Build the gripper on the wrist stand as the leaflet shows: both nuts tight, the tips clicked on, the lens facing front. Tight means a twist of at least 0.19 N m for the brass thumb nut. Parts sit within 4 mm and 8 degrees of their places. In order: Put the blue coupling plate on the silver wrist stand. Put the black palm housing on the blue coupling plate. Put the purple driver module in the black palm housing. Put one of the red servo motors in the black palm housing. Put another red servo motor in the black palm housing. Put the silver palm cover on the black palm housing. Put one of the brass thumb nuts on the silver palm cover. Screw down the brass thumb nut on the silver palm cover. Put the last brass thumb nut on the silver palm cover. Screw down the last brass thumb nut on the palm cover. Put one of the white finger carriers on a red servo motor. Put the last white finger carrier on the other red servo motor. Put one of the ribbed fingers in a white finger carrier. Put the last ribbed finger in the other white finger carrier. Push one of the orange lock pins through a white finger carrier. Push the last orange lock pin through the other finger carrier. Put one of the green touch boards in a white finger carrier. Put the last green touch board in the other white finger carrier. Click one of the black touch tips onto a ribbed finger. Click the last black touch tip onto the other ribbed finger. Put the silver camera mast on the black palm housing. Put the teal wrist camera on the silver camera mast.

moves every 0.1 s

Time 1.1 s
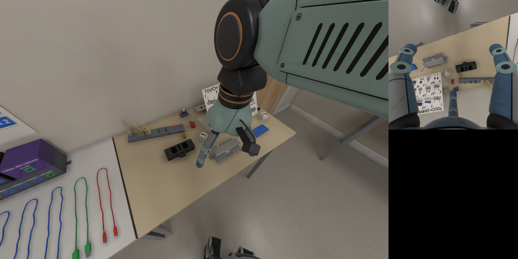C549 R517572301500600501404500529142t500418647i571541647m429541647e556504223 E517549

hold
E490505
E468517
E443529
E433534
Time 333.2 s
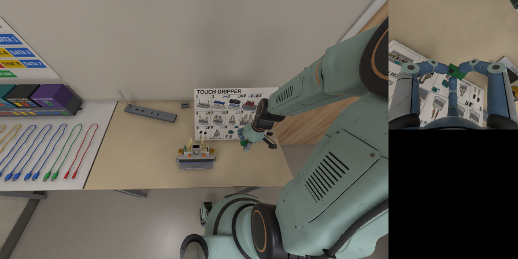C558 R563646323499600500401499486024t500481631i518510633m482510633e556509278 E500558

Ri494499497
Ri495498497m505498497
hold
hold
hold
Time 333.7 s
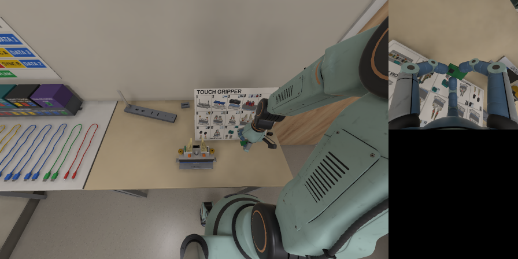C558 R563646323499600500401499486025t500481631i519510633m482509633e556509278 E500558

R496499498496507502500t500501500
R491497496491515504500
R486496495486522505500
R483496494483527505500
R482495493480531506500
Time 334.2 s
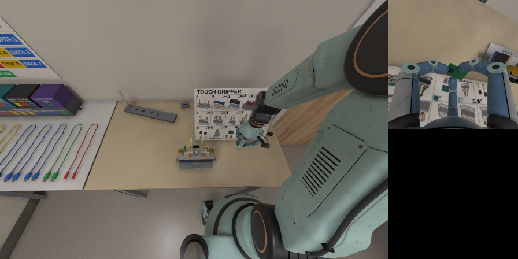C558 R557644320489597481403493524024t500481631i519509633m482509633e556511282 E500558

R481494493479532506500
R481494493478532506500
R481494493477531505500
R482494494476530505500
R482493494475531505500
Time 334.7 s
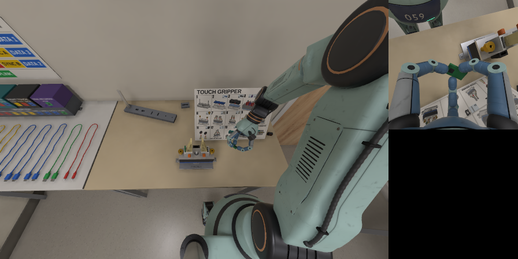C558 R546640316461581456434508574024t500481631i519509633m482509633e560517292 E500558

R482493495475530505500
R482494495474528505500
R483494495473528505500t500501499
R483493495472528505500m505499498
R484493496472527505500
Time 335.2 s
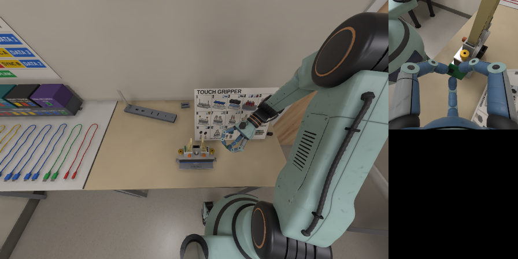C558 R535635313430553452477547585024t500481631i519509633m482509633e566526301 E500558

R484493496472525506500
R484493497471525506500
R484493497470525506500
R485493497470524506500
R485493498470523506500
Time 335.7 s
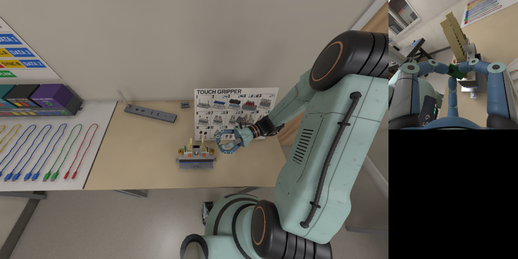C558 R526631311407522469503586551024t500481631i518509633m482509633e573533307 E500558

R486493498470522507500i495499498
R486493498470521507500
R488495498473518507500
R489496499478514506500
R488501499486509503500
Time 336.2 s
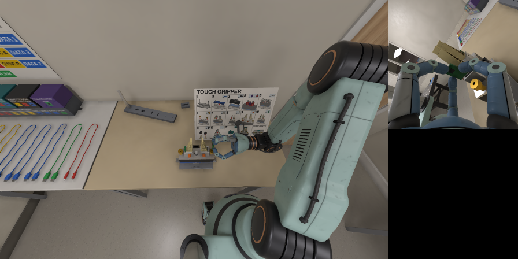C558 R518627311400502496502600503024t500481631i518509633m482509633e577539310 E500558

R487505499494504501500
R491505500498501501500
R497502500
hold
hold
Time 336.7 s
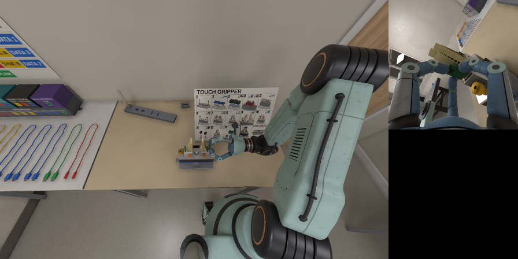C558 R515629311400501498501600500024t500481631i518509633m482509633e576541312 E500558

R498503499500499499500
R496506498500497499500
R496506498
R498505499
hold
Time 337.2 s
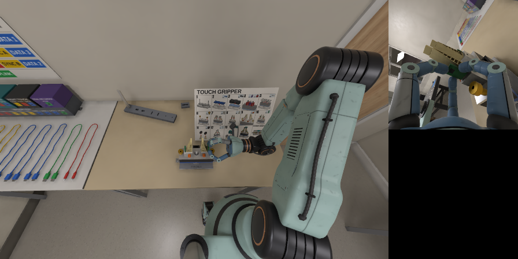C558 R514631310400502495502600500024t500481631i518509633m482509633e575543314 E500558

hold
Ri495500498
hold
hold
R500501501499500499500
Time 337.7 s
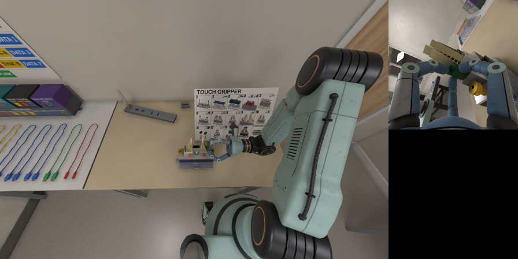C558 R514631310400502495502600500024t500481631i518510633m482509633e575543314 E500558

R501501501499499499500
hold
R500501500
R500502500
R500502500m506500498
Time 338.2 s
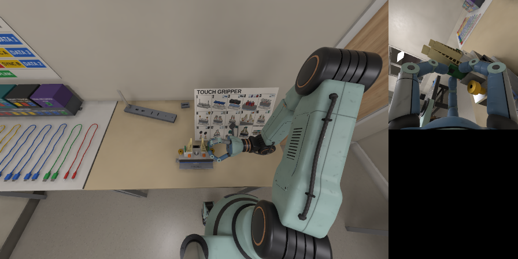C558 R514632311400503495503600499024t500481631i518510633m482509633e575543314 E500558

R500502500
R500502500t500500501i495498497m505498497
hold
hold
Rt500501499m505499497
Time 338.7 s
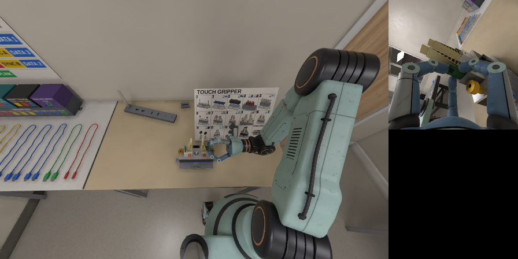C558 R514633311400503495503600499024t500481632i518509633m482509633e575544315 E500558

hold
hold
hold
hold
R500501500
R500502500
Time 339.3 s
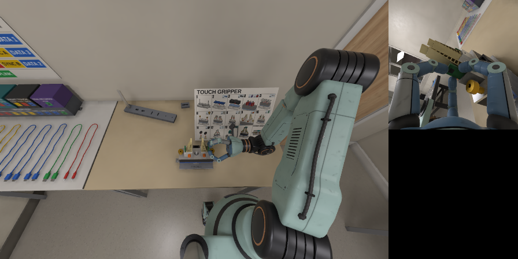C558 R514633311400503495503600499024t500481631i518509633m482509633e575544315 E500558

R500503500
hold
R500501500
hold
hold
Rm505500498
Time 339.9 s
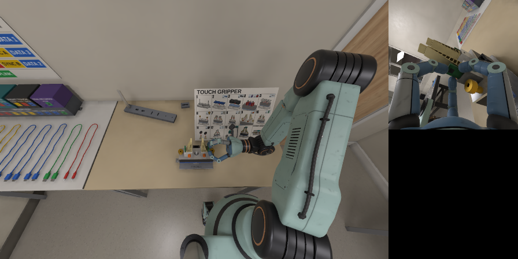C558 R514634311400503495503600499024t500481631i518509633m482509633e575545315 E500558

R500501500i496499498m504500498
Rt500501500i499500500m501500500
Rt500499500i501501500m499500500
Rt500496500i503502500m497501500
Rt500494500i505503500m495503500
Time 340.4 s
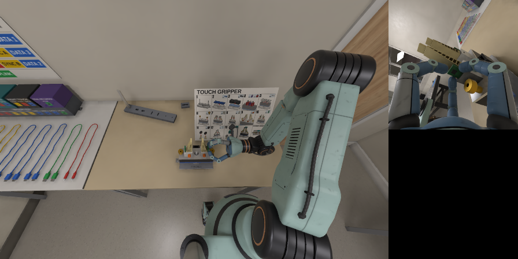C558 R514634311400503495503600499026t500480631i519510633m481509633e575545315 E500558

Rt500492501i507504500m493505500
Rt500493501i505504500
Rm497503500
Rt500498501
hold
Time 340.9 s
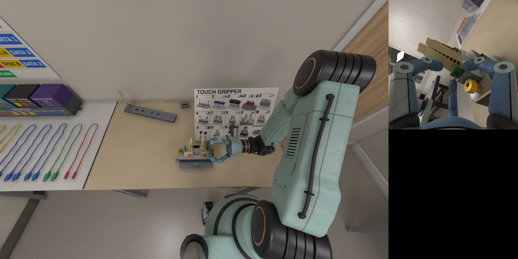C558 R514634311400503495503600499043t500471633i526515633m474514633e575545315 E500558

hold
hold
R513497501
R527496502501500498500
R536499503507498492500
R537504504513496485500
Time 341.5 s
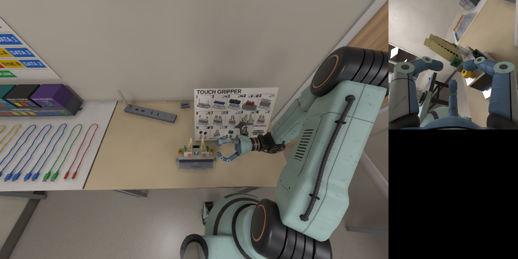C558 R526634312401511493511599507043t500471633i526515633m474514633e581541310 E500558

R540510507518495477500
R544515510521493471500
R548516511522492469500
R550517511522491468500
R552517511521490467500
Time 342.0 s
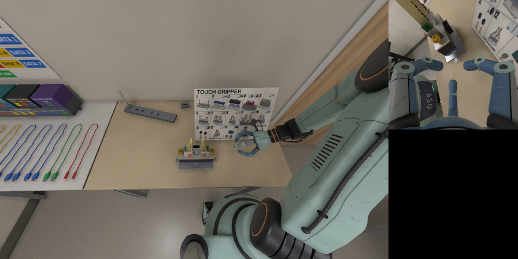C558 R552643317422562496554571546043t500471633i526515633m474514633e582525294 E500558

R552516512520490467500
R554515513519489466500
R554515513518489466500
R552514512515489468500
R546512511512490471500
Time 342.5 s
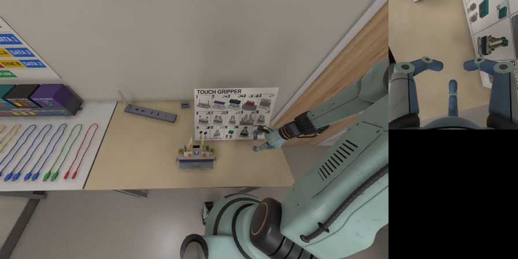C558 R582652324468594511567514573043t500471633i526515633m474514633e577517285 E500558

R536509509509492477500
R527506506506494482500
R514503503503497490500
R504501501501499496500
hold
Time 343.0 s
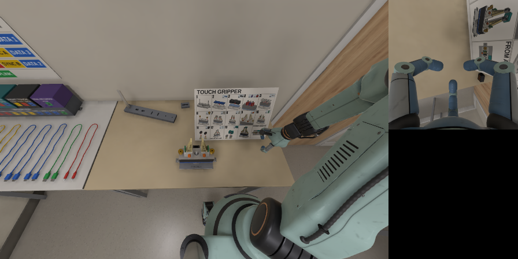C558 R592654327487598517562495578043t500471633i526515633m474514633e576516284 E500558

hold
hold
Rt500494505i505503505m495504505
Rt500478513i519511513m481512513
Rt500462515i530518515m469518515
Rt500460509i535521509m465520509
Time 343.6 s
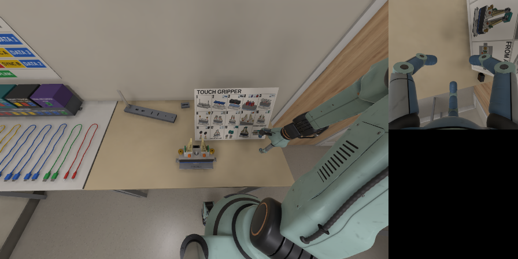C558 R592654327488598517562494578084t500450646i543524646m457525645e576516284 E500558

Rt500470501i524514502
Rt500483498i516509498m484509498
hold
Rt500497499
hold
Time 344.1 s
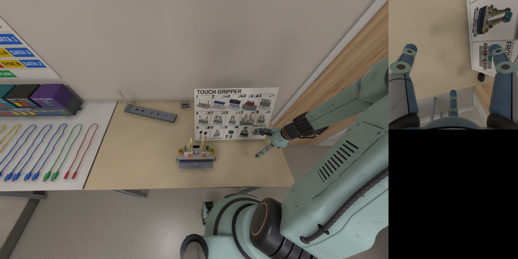C558 R592654327488598517562494578142t500418647i570540647m430540647e576516284 E500558

R502500500t500505500i496498500m504498500
R511500499t500505501i496497502m505497502
R522500497t500505500i497498500m503498500
R534500496t500509500i493496500m507496500
R541501497t500502501i496498501m504498501
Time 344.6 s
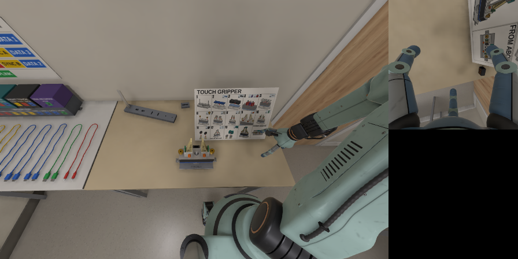C558 R601654326488598517562494578133t500426647i565537648m435537648e581517283 E500558

R544501507t500501499i499500499m501500499
R540500520t500507499i493496499m508496499
R526500536t500509499i493496499m507496499
R510501546t500509500i492495499m508495499
R501506544t500507500i491495500m509495500
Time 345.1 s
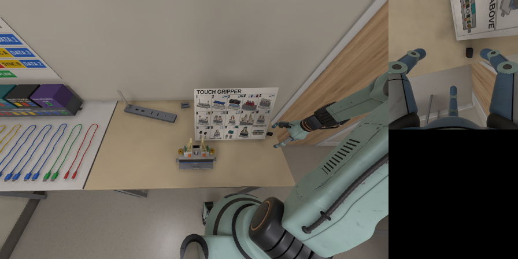C558 R617654339487598516562495578112t500435647i555532647m445532647e589525290 E500558

R498512535t500506500i491495500m509494500
R498517521t500506500i490494500m510494500
R499517509t500507500i491495500m509494500
R500511503t500507500i490494500m510494500
Rt500508500i490494500m510494500
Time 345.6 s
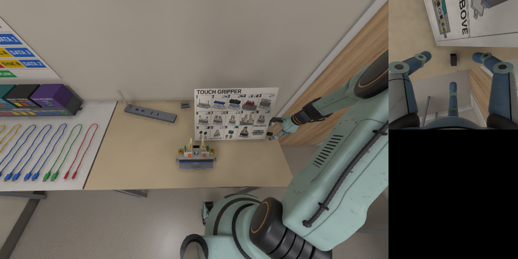C558 R617661350488598516562495578084t500446647i542524647m459524647e590532297 E500558

Rt500508500i490494500m511494500
Rt500509500i489494500m511494500
Rt500512500i489494500m511494500
Rt500512500i490494500m505497500
Rt500512500i495497500m505497500
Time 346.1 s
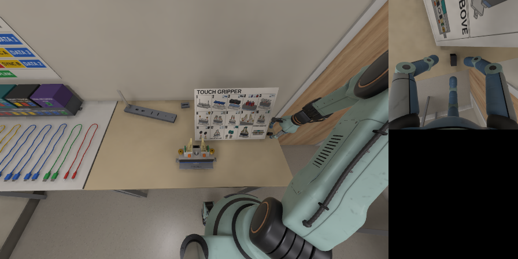C558 R617661350488598517562494578051t500461647i526515647m473515647e590532297 E500558

Rt500512500i497498500m504498500
Rt500504499i494496498m508496498
R500501500t500503500i499499500m502499500
R500506502t500503500
R500513504500499500500i502501500
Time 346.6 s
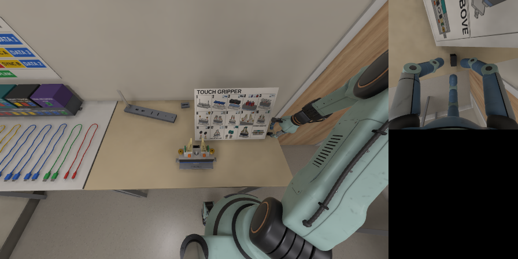C558 R617663350488598517562494578037t500471647i522512647m478513647e591533298 E500558

R500517504t500502500i501501500
R500517502m499500500
R500512501
hold
hold
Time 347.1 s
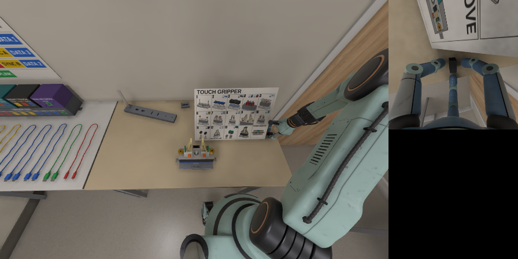C558 R617669351488598517562494579036t500474647i523513647m478513646e593537301 E500558

Rt500505500i496498500m503498501
hold
Rt500505500i496497500m504498500
Rt500505500i496497500m504498500
Rt500505500i496497500m504498500
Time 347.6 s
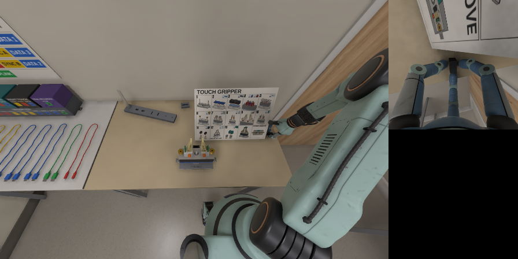C558 R617669351488598517562494579024t500481647i518510647m483510646e593537301 E500558

Rt500505500i495498500m504498500
Rt500505500i495498500m504498500
Rt500505500i495498500m504497500
Rt500501500i498498500
Ri500499499m504497500
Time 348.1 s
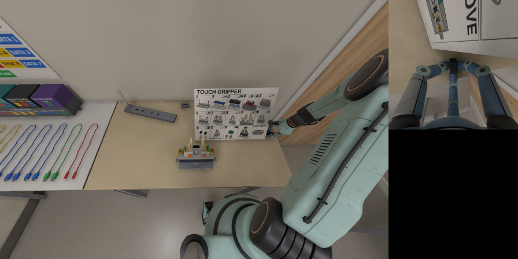C558 R617669351488598517562494579015t500485647i514509648m488507647e593537301 E500558

Rt500505498i495496497m503498498
Rt500511496i488493494m509495495
Rt500513494i485491492m512493493
Rt500510495i487492493m510494494
hold
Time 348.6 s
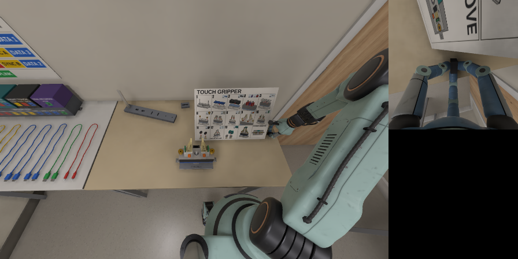C558 R617669351488598517562494579011t500487647i512508647m489506646e593537301 E500558

R500499500
R500497500i489491493
R500495500
R500492500
R500489500
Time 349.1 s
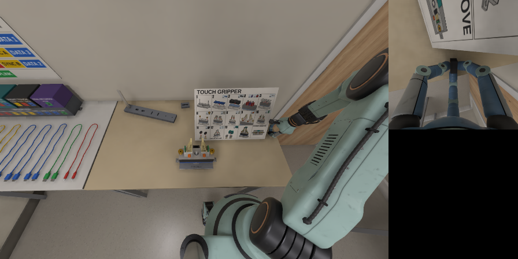C558 R617666351488598517562494579011t500487647i512508646m490506646e592536300 E500558

R500485500
R500485499
R500491499
hold
hold
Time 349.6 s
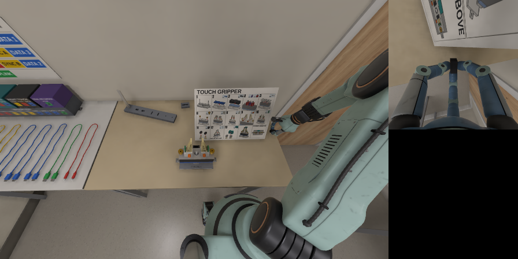C558 R617662351488598517562494579011t500487647i512508646m490506646e590533298 E500558

R497497488500496500500
R494493474500492499500
R493490462499488498500
R491488453499485497500t500511494m510495494
R490486446499483497500i488490493m511494494
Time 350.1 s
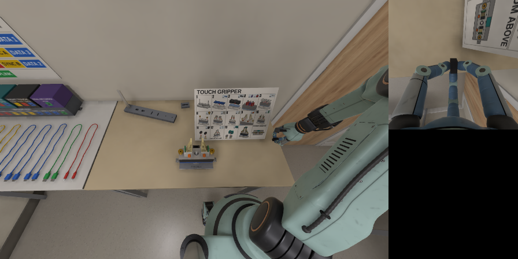C558 R613657333488598514544493589011t500487647i512508646m490506646e588525290 E500558

R489485444499482498500t500513494i486489492m512493493
R488485443498481498500t500514493i484488491m513492492
R486484443498481498500
R479482449498479498500
R469479457498478498500i485488490
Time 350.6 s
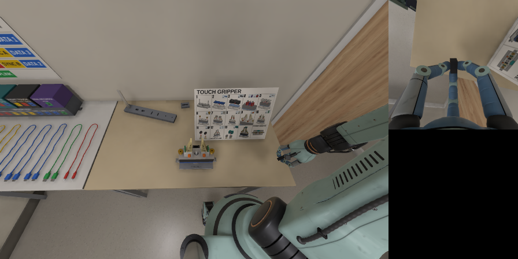C558 R605648304489599508509493599010t500487647i512508647m490506646e580512273 E500558

R458476471498477498500
R451474485498477498500
R448475498498479499500
R446476507498481500500
R445476511498481500500
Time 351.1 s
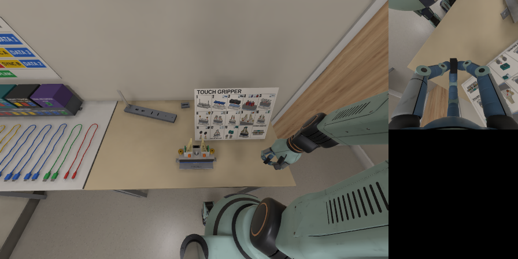C558 R578634300491600502470496595010t500487647i512508647m490506646e558502256 E500558

R445476511498481501500
R445475510498481501500
R446476510499482501500
R446476511499482502500
R445475512498481502500
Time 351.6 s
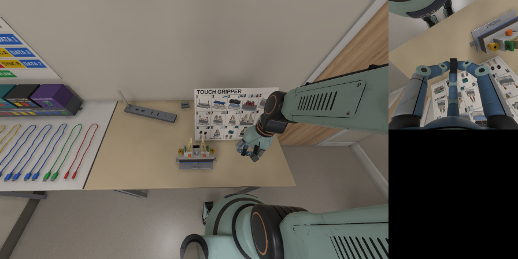C558 R548621305492600496439499580010t500487647i512508647m490506646e552501243 E500558

R444475512498481502500
R445476511499482503500
R444475511499482503500
R446476511498482503500
R450478511498483503500
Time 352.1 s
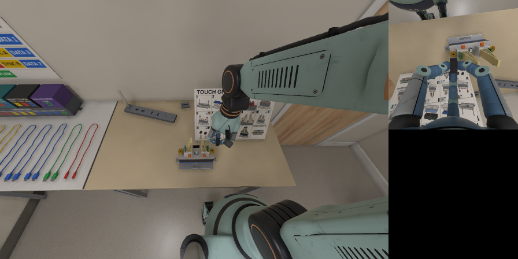C558 R519608310492599490416499555010t500487647i512508647m490506646e552501246 E500558

R457482509499486503500
R469494506499490502500
R480504504499494502500
R490506502499497501500
R497502501500499501500
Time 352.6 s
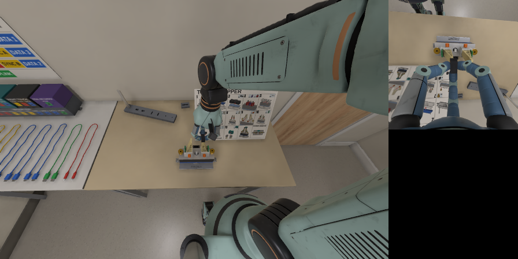C558 R507607312492599487410498543010t500487647i512508647m490506646e548502253 E500558

R500500500
hold
hold
R500503502
R500506503500499501500
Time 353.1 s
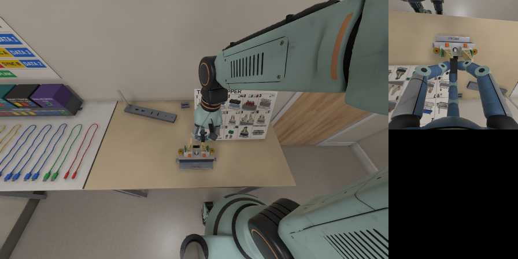C558 R507608313491599487410497543010t500487647i512508647m490506646e548502254 E500558

R500505502t501514493i485487490m513493493
R500503500
R501502500
R500503500
R500504500
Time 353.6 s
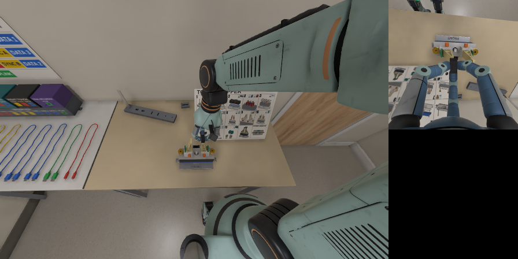C558 R507610313490599487409497542010t500487647i512507647m490506646e547502255 E500558

R500503500
R500502500
hold
hold
R500505500
R500509500
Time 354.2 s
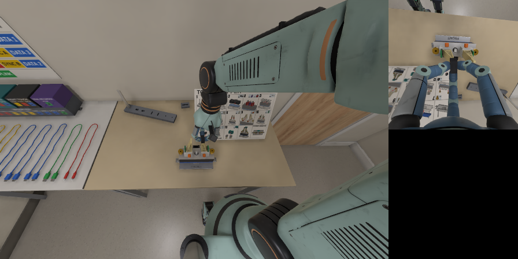C558 R507611313490599488409496542010t500487647i512507647m490506646e547502256 E500558

R500510500
R500509500
R500508500
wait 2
Rt500507497i492493496m506497497
Rt500499500i499500500m501500500
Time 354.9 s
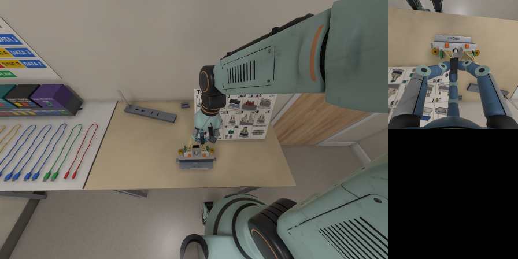C558 R507613313490599487409496542010t500487646i513507647m490506646e546503257 E500558

Rt500498500i502501500m498501500
Rt500496500i503502500m496502500
Rt500493499i506502499m492504500
Rt500493500m493504501
Rt500496500i503501500
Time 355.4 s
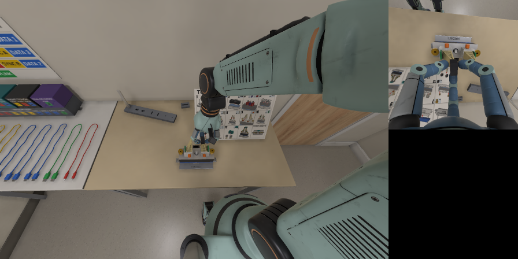C558 R507614313490599487409497542023t500480646i518510646m484509646e546503257 E500558

hold
hold
Rm499500500
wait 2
R501487502
R503475507499502499500
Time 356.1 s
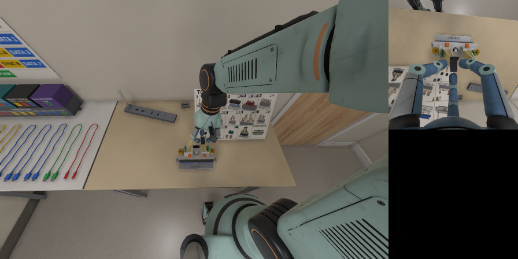C558 R508610314490599488410497543027t500478646i519511647m482510646e547502256 E500558

R509472519499507497500
R514473533498511496500m499501500
R518475543497514495500
R521477548498515494500t500499500i501501500
R523480551499516494500
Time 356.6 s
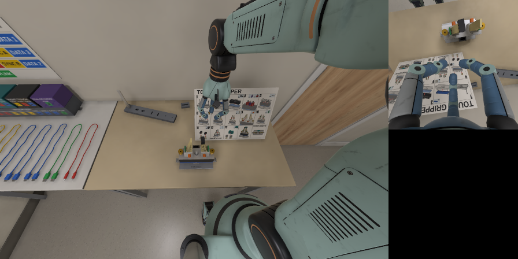C558 R517596334495599486422505562028t500478646i519511647m481511646e546504264 E500558

R525484551500516495500m499500500
R527489551500516495500
R529494551501517494500
R531498552502517494500
R531500551503516495500t500499500i501500500m499501500
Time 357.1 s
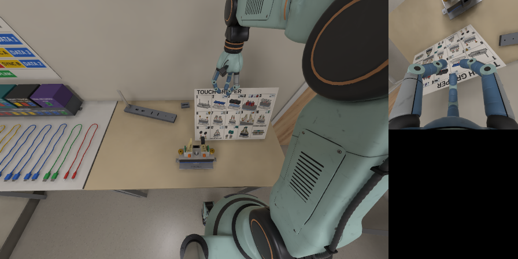C558 R532592362500599487446511583030t500477646i520512647m480511646e545512283 E500558

R532502550504515496500
R532504550505515496500t500499500
R533508550507515496500
R533513548507514497500t500499500i501501500
R533521544506513497500
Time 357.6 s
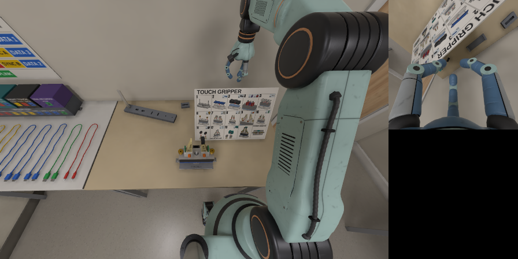C558 R550596388503600495471506595032t500476647i521512647m479512646e549525302 E500558

R532529540505513497500t500499500m499501500
R531538534504512498500
R530544527502511498500
R529549520500510498500
R526552515499509499500
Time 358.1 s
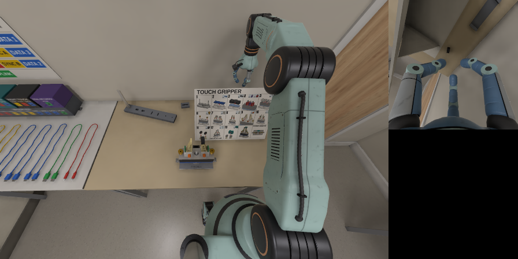C558 R566618403506600496492504600034t500475647i521512647m478513647e556544318 E500558

R524555509498508499500
R523555505497508499500t500499500i501501500m499500500
R521555500496507498500
R519557496495507498500
R516551494495506498500
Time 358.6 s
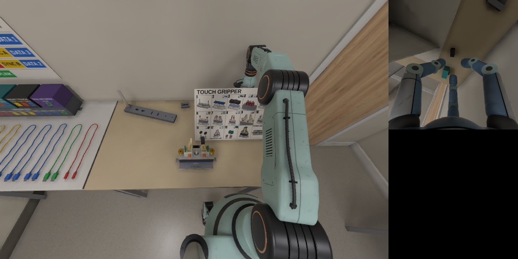C558 R578648403507599487506513599036t500474647i522513647m478513647e562563327 E500558

R513544492495505498500t500499500
R510535492496504499500
R507524495497503499500
R504513497
hold
